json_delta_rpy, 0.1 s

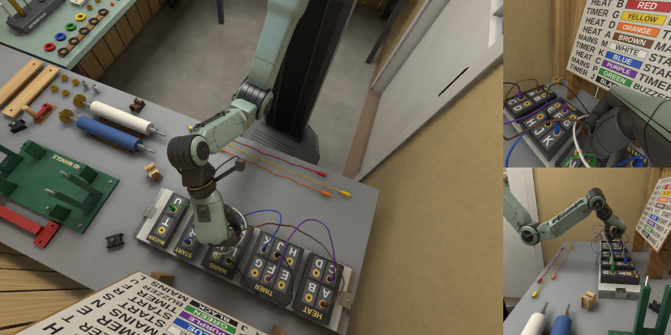R 698 169 157, -16 37 -92, 91 42 1, 0, tips 17 42 149, 22 68 151, 8 54 76, -14 52 67. Base. Camera 789 249 852, -36 -19 -91, -50 86 2

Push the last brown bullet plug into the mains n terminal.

{"arm": {"position": {"x": -0.2, "y": 0.1, "z": -12.1}, "rotation": {"roll": 1.9, "pitch": 1.4, "yaw": 0.8}}}
